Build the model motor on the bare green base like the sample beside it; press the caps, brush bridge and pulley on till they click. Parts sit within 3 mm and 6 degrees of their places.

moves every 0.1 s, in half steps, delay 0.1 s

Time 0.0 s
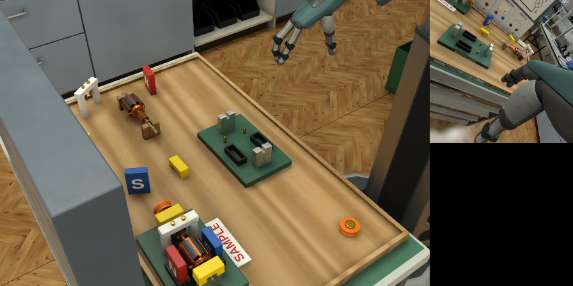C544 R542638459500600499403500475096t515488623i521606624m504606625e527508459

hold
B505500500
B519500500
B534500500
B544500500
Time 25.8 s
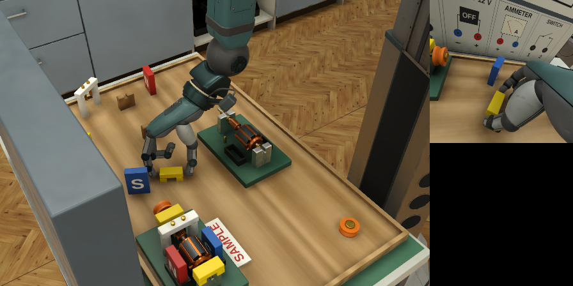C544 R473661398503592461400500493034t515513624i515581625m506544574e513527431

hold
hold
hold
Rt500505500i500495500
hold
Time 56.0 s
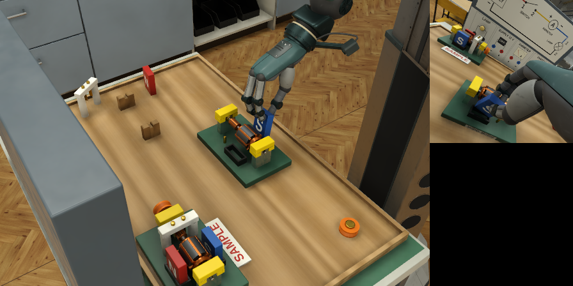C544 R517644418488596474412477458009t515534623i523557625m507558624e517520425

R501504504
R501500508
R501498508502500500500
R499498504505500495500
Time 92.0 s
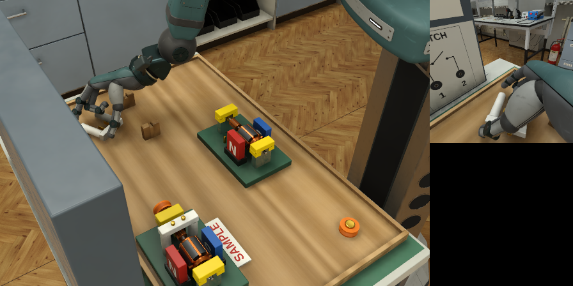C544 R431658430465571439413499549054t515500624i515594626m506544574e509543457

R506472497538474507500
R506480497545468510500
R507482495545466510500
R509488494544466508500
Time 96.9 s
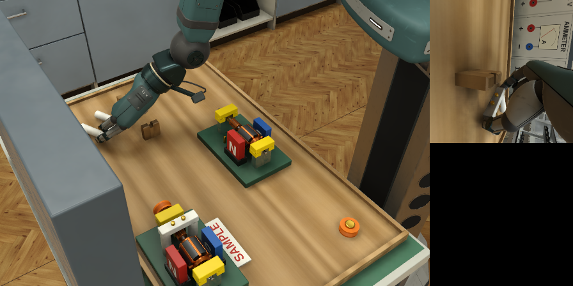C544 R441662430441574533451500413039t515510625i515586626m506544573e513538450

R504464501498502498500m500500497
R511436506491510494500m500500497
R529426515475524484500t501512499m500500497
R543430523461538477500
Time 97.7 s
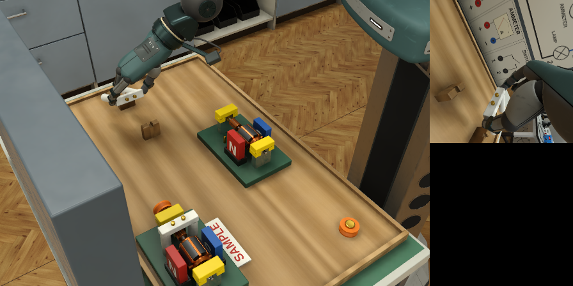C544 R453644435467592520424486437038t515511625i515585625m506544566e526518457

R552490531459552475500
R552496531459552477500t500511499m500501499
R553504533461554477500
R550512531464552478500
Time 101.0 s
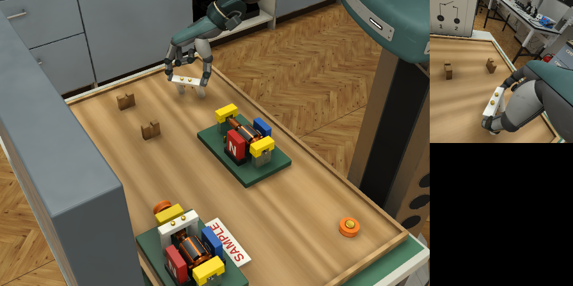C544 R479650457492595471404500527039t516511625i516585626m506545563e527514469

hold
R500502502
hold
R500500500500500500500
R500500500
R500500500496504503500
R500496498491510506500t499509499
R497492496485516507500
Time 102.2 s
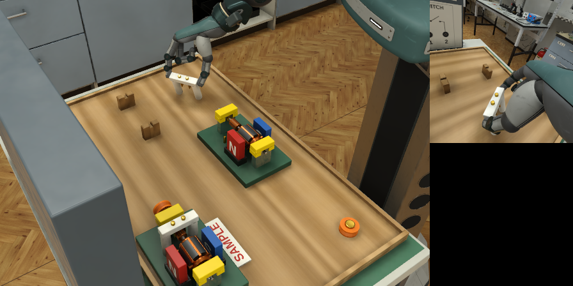C544 R478649456479589460409497541039t515511624i516585626m506545563e524516469

R497504494474520513500
R497504494474518513500
R495504495475516511500
R495506497481512509500
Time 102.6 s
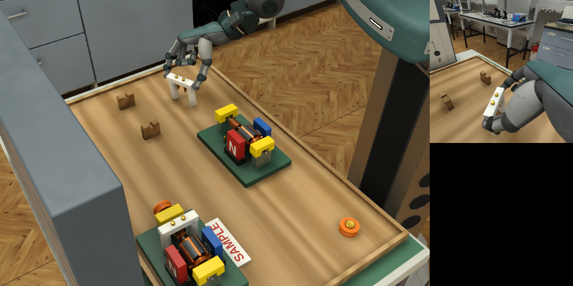C544 R477649454466579449416498554039t515511624i516585626m506545563e519523468

R500512498491506506500
R500512500
hold
hold
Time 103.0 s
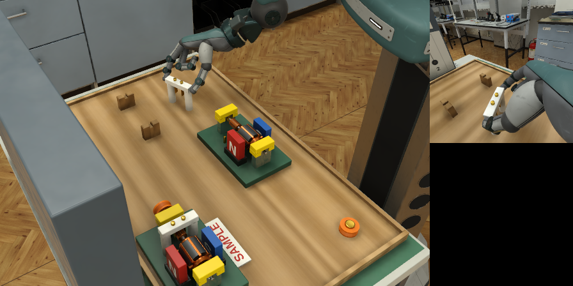C544 R476650453458571443420500560039t515511624i516585626m506545563e515528467

R500502500
hold
Rt501505500i500496500
Rt500499500i500499500
Rt500498500i500502500
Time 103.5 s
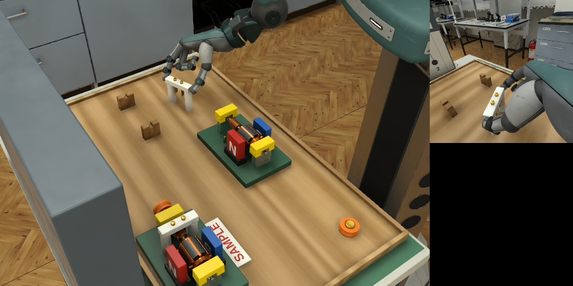C544 R476650453457571443420499560039t515511624i516585626m506545563e515528467

Rt499496500i500504500
Rt500488500i500511500m500499503
Rt500484500i500515499m500500506
R500498500t500487500i500510500m500500506
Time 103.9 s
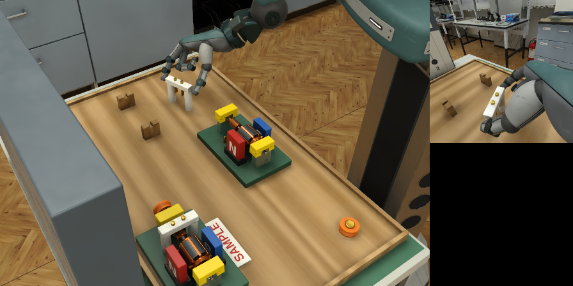C544 R476651453458571443420500560046t515506624i516590626m506545564e515528467

Rt500494500m500500506
Rm500499505
Rm500499504
Rm500500503
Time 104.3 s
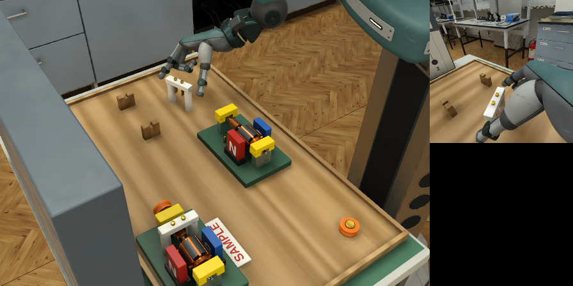C544 R476650453458571443420500560062t515493625i516599626m506544572e515528467

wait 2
R500498500
R500486500
R500468500500500498500
R498458500504498489500
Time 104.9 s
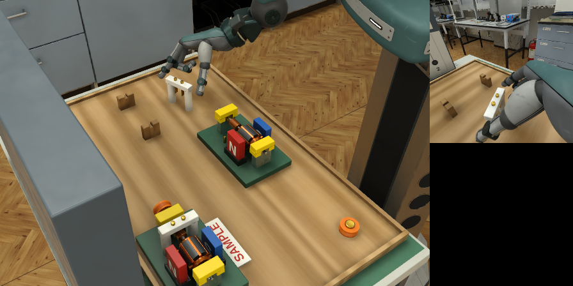C544 R476649453458571443420500560062t515493625i516598626m506544574e516526467

R494462499509496474500
R492472499513492461500
R491478497516490454500
R492480499516488452500
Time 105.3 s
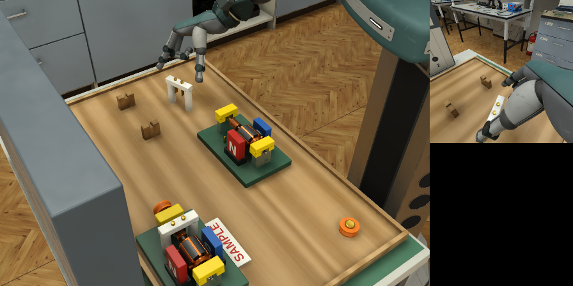C544 R475643453469578446419508558062t515493625i516598626m506544574e529512469

R492480499514488453500
R492482499513488451500
R490484500511486451500
R490486500511486451500
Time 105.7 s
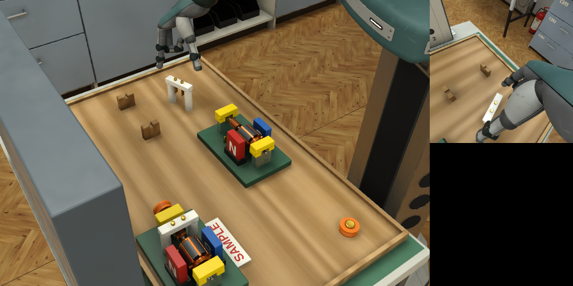C544 R475639453502588453421530553062t515493625i516598626m506544574e537506470

R492488499509486452500
R494490501507488458500
R496492501504490469500
R498494500502494479500
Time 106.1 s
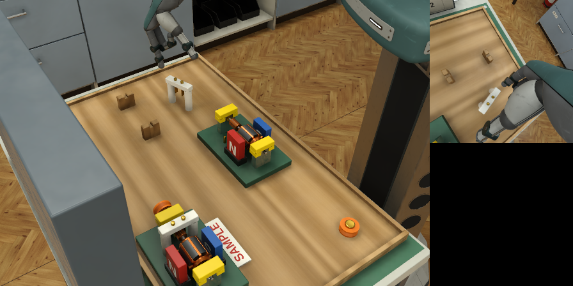C544 R474635454540584462431555548062t515493625i516598626m506544574e532509469

hold
hold
hold
Rm500500501
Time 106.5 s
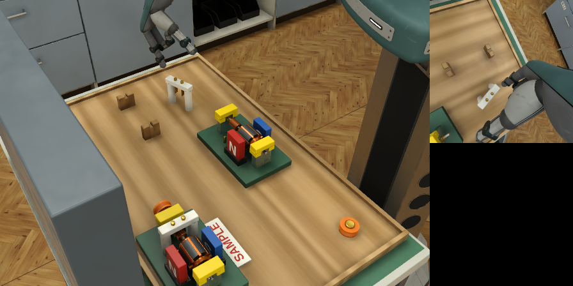C544 R474634454549580465435560547062t515493625i516598626m506544574e530511469

Rt500499500i502504499m500501512
Rt500497499i505506499m499510532
Rt500495499i507507498m499539547
Rt500495499i506506499m501559539
Ri504503499m501548520
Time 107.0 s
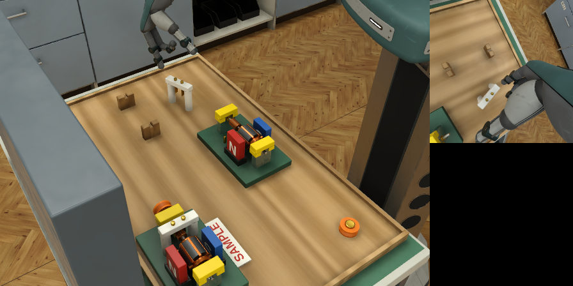C544 R474634454548580465435560547067t515492624i519602625m505547595e530511469

Rm501530503
Rm501512499
hold
Rm500503500
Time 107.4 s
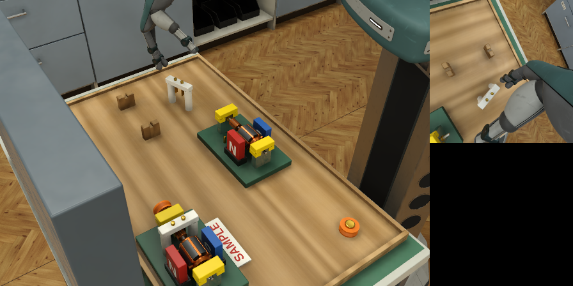C544 R474634454548580465435560547096t515488623i524603625m506602625e530511469

hold
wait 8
R500518498t500506502i500497500m500495500
R500534498500502500500i500497500
R498540498i500498500m500495500
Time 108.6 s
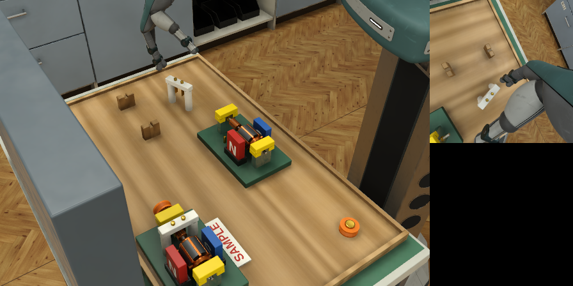C544 R474635454548580465435560547096t515488623i524603625m506606625e529512469

R498538500t500506501i500504499m500499500
R500536500t500515502i501500500m500495501
R500536500t500503501i500505499m500497501
R500534500t500512502i500496501m500491500
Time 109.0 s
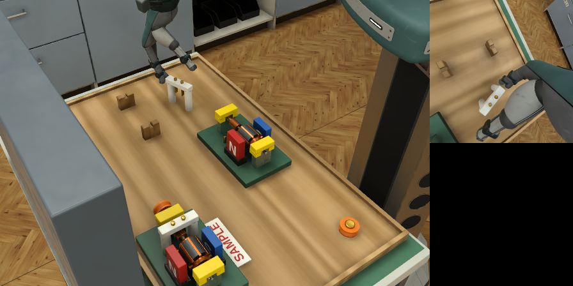C544 R474644453548580464436560548087t515498625i523599626m506601625e525516468

R500536500t500491498i500502498m500502499
R500534500t500493498i500501499
R500532500
R500520500m500502500
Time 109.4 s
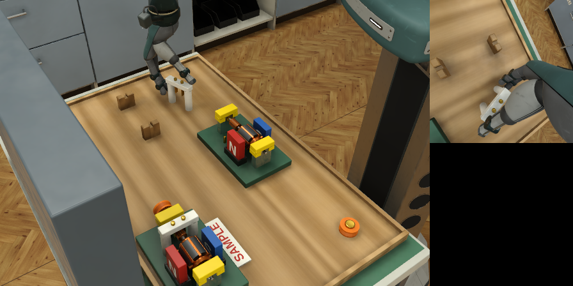C544 R474651453548580464436560547081t515501626i523597626m506597625e520521467

hold
hold
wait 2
Rt500512500i500488500m500488500
hold
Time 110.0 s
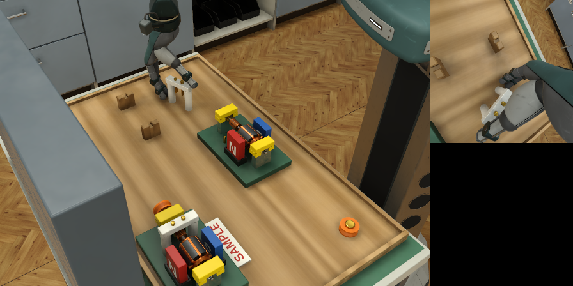C544 R473654453548580464436560548091t515494624i524600625m506600625e519523467

Rt500511500i500489500m500489500
Rt500499500i500504500m500502500
Rt500504501i500503500m500502500
Rt500508502i500500501m501500500
Rt500508501m500498500
Rt500510500i500495500m500495500
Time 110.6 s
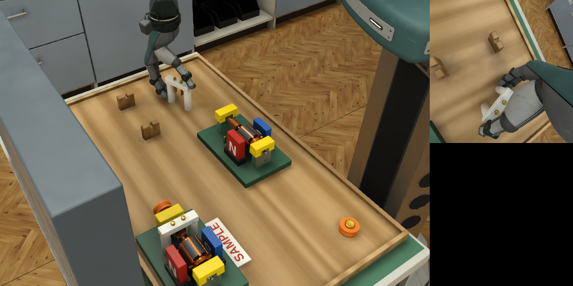C544 R474654453548580464436560548076t515502625i524593626m506592625e519522467

hold
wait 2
R500500500
R500498500
R500496500
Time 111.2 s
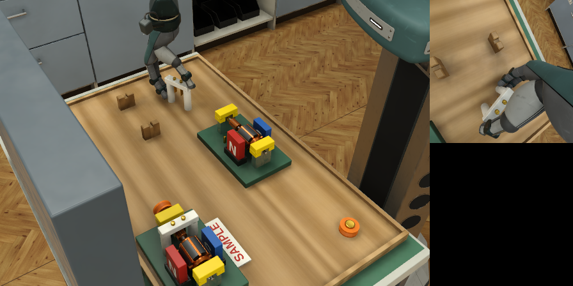C544 R474654453548580464436560548073t515503625i524591626m506591625e519522467

R500496500t501511500i499496500m500494499
R500496500
R500494500i499495500m501493499
R500492500
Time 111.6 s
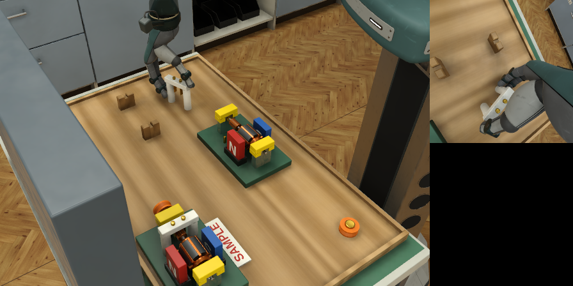C544 R473653453548580464436560548070t515505625i524590625m506591625e520522467

R500490500t500510500i499494500m501492500
R500490502
R500488502
R500492500t500510499i499495500m501493499
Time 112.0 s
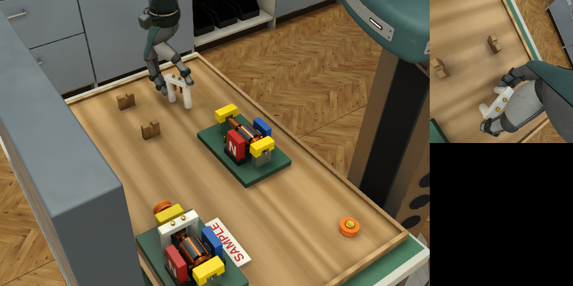C544 R474651453548580464436560548066t516506625i524588625m506589625e521521468

hold
hold
hold
R507472493500492500500
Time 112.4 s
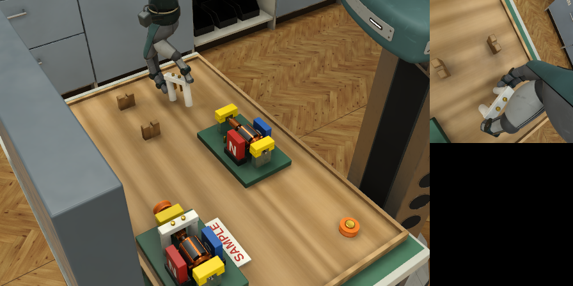C544 R474650453548580464436560548066t515507624i524587625m506588625e521520468

R515446483500482502500
R530438464499464504500
R545444445499444506500
R551454436499434506500
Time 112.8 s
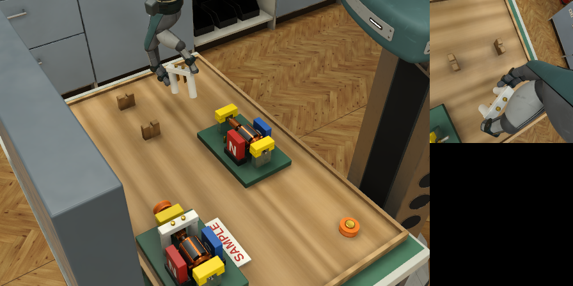C544 R477642450551581471428559538066t515507624i524587625m506588625e528514466

R555464435501434508500
R557474435501434508500
R557480435501434508500
R557486435501434508500
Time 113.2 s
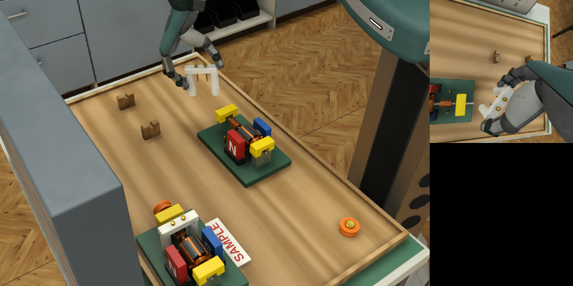C544 R489634437554584498416554498066t515507624i524587625m506588625e539506460

R558492437501434508500
R554512441501442508500
R546534451501452506500
R527546471501472504500
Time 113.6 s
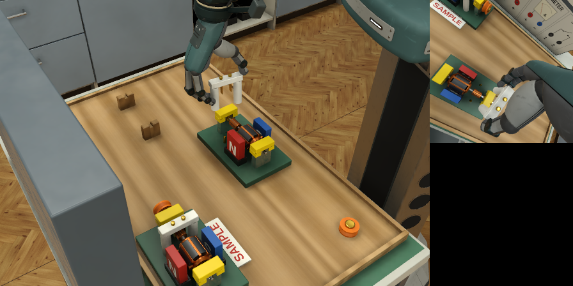C544 R500633425543587523423549459066t515507624i524587625m506588625e546503454

R510546488
R502530498
R500510500
hold
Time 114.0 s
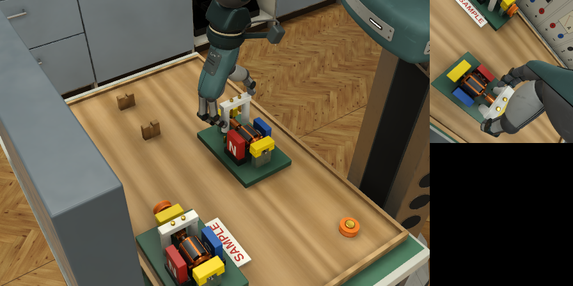C544 R503642421539588528428548450066t515507624i524587625m506588625e542507449

hold
hold
hold
R500508500
R500516500
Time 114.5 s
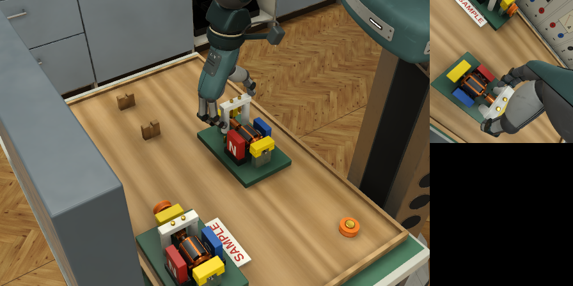C544 R504642421539588528428548450066t515507624i524587625m506588625e542507449

R500516500
R500514500
R500512500
R500510500
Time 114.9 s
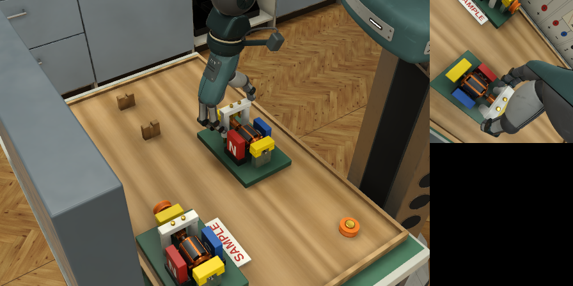C544 R504645421539588528428548450066t515507624i524587625m506588625e540509447

R500510500
R500512500
R500514500
R500514502
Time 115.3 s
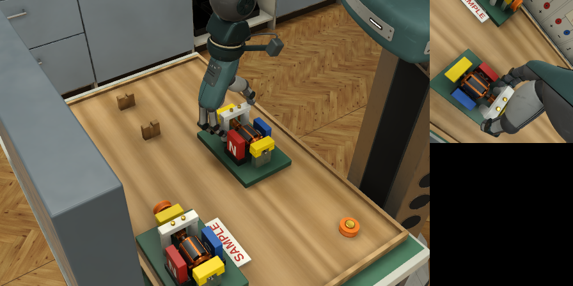C544 R504647421539588528428548450066t515507624i524587625m506588625e539510446

R500508502
hold
hold
R500498500t500505500i499498500m500497500
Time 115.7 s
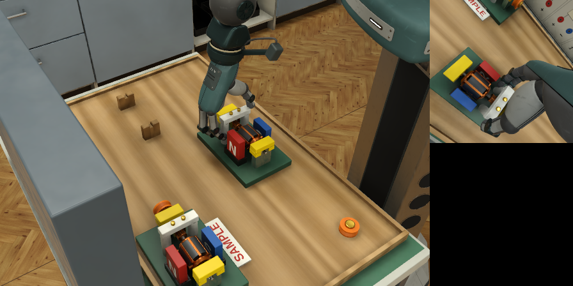C544 R503649421539588528428548450066t515506624i524587625m506588625e538511446

R500496500t500499500i500499500m500499500
R500494500t500498500i500502500m500502500
R500494500t500496500i500504500m500504500
R500494500t500489500i500511500m500511500
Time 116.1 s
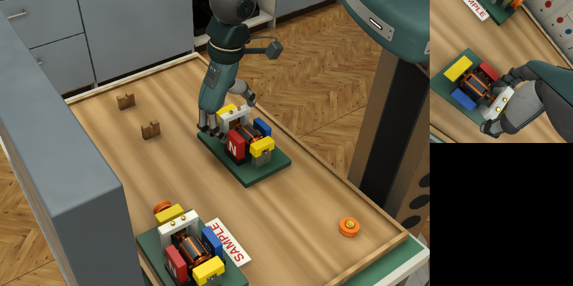C544 R503648421539588528428548450069t515505624i524588625m506589625e538511446

R500494500t500490500i500510500m500511500
R495492497495502507500t500493500i500506500m500506500
R489490494490502514500t500499500m500501500
R482488489486502521500
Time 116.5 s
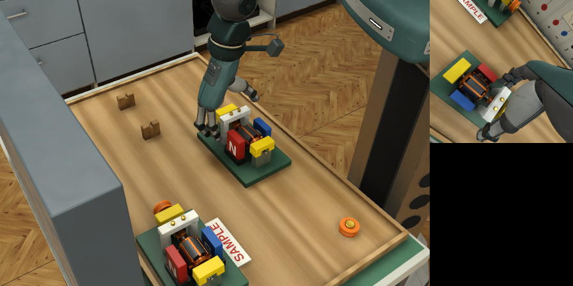C544 R503647421536590526426544450089t515495624i524598625m506599625e539510447

R477486488482504526500
R475482486481504528500
R477484486481504528500
R479484487481504528500
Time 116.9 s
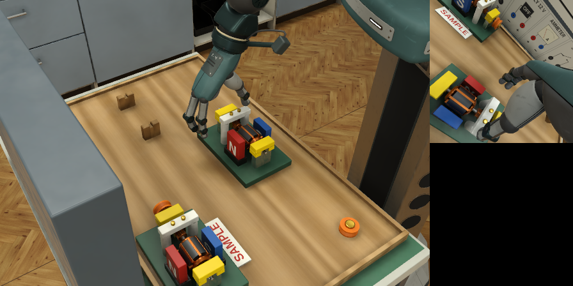C544 R497644417518597513418523447088t515495624i524598625m506599625e542507449

R482486489482504526500
R486496492487502519500
R493508495492502512500
R498516498
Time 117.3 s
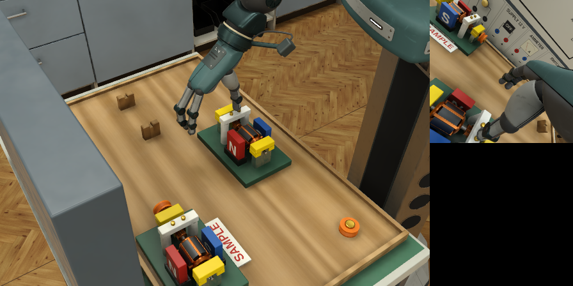C544 R493642415502600502415503448089t515495624i524598625m506599625e543507449

R500520500
R500526502t501505502
R502532502t501507502
R505538503t501509502
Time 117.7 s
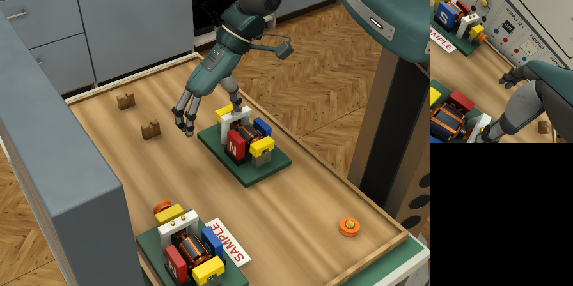C544 R492643414503600502414504448094t514489623i524598625m506599625e541508448

R507540505t501512503
R509540506t502514503
Rt502516503
Rt502518503
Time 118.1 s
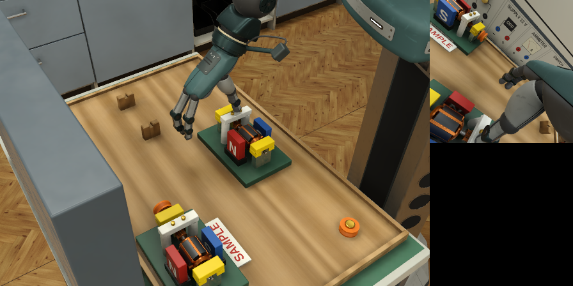C544 R492644414505600503414506449096t514487622i524598625m506599625e540508448

Rt502520504
R512536508t502521503
R509524506t503522503
R509510506t503523503
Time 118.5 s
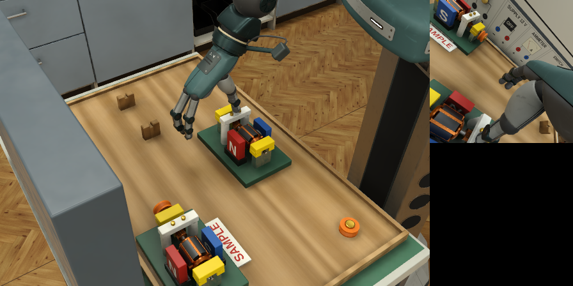C544 R492643414506600503415507449093t514490623i524598625m506599625e541508448

R505500503
R500492502t503518502
R498482498
R500474500t501504501
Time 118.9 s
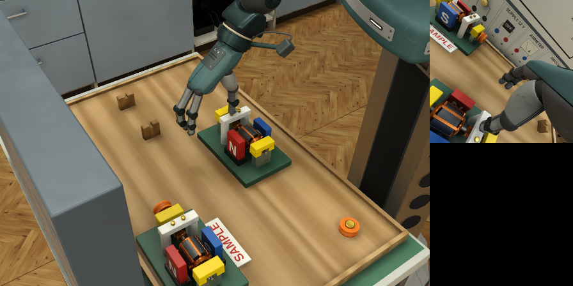C544 R493642415503600502415504448075t516508626i524598625m506599625e542507449

R500472502t499492500
R500474500t498486499
R500486500t498487498
R500496500
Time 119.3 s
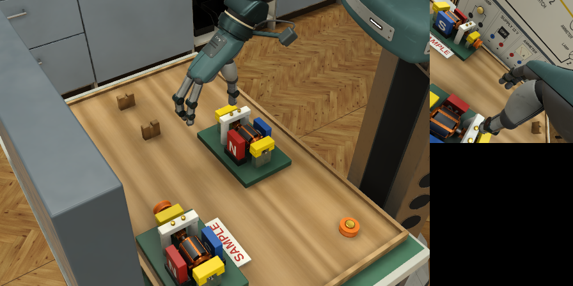C544 R493636415501600501414501448081t516502626i524598625m506599625e546503452

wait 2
Rt500499500
Rt500499500i498501500m500493499
Rt500496500i496504500m499472493
Rt500494499i493506499m499451472
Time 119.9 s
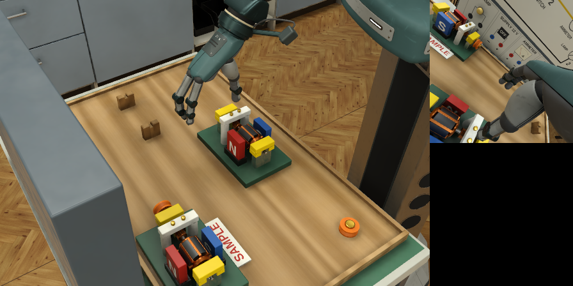C544 R493636415501600501414502448087t515496624i524598625m506597625e547503452

Rt500493499i493505498m500454455
Rm501472461
hold
Ri499503499m501497492
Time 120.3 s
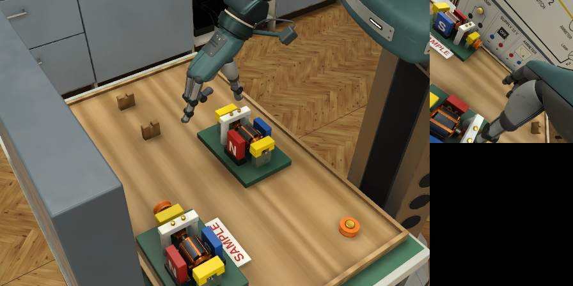C544 R493636415501600501414502448070t515489623i516602625m506545585e547503452

Rm500500495
Rm500500496
Rm500501497
hold
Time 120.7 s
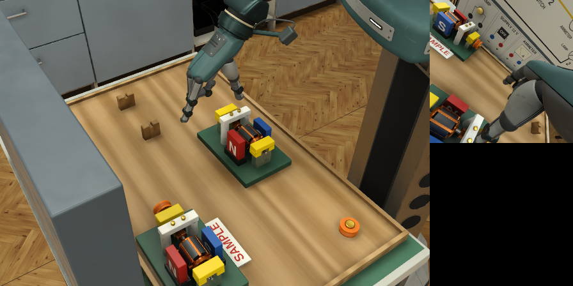C544 R493636415501600501414502448071t515488623i515605624m506543575e547503452

R504500497500496500500t501510501i500495501
R526504477505484503500t501516501i500489501
R555508455508468509500t500515501i500488501
R574512440508456513500t500513500i500487500
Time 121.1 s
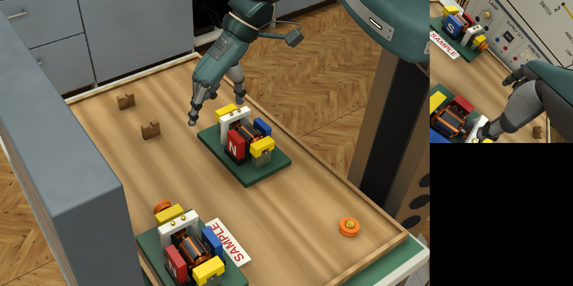C544 R496636412499600503419501441056t516499624i515597625m506544574e548503451

R585514432509450515500t500513500i500487500
R590516427509446515500t500507500i500487500
R592516426507446515500t500507500i500494500
R594518426505448515500t500504500i500495500
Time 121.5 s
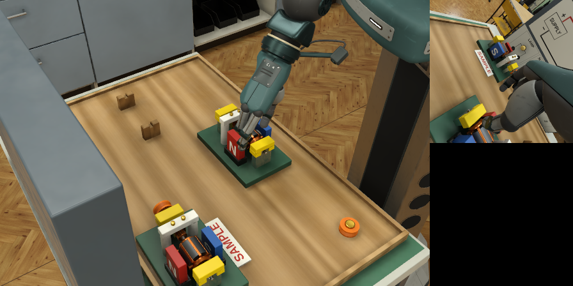C544 R511639400488599507442499418037t516512624i515583625m506544574e552504443

R594518426505448515500i500496500
R595520428505446517500t500503500
R595520428503448518500t500510499i500488499m500500499
R595524428501448518500t500501500i500499500m500499500
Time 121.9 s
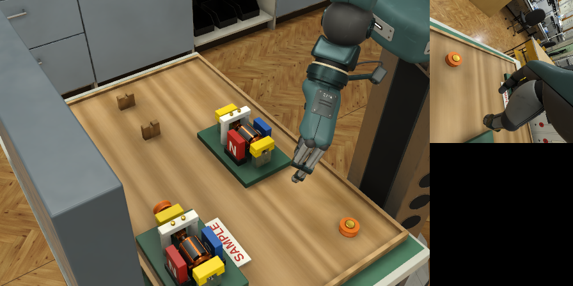C544 R531643383471596503483498401029t515516624i515577625m506544574e559507432

R591526433501450518500m500500501
R581530441501458516500m500500501
R563532454500468512500
R538522473499482506500
